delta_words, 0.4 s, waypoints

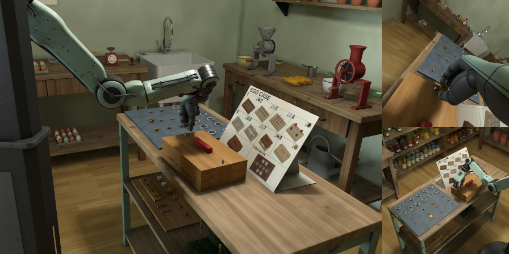R 10 545 1393, 0 100 0, -35 0 94, 20, tips 19 37 148, 31 75 150, 8 76 149, -14 52 67. Base. Camera 674, 1 37 93, 100 -4 0

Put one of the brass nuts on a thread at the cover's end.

R left 9 down 3 near 4 ccw 6 close 15t501508498i500496499m500497499r500500500 B500500500
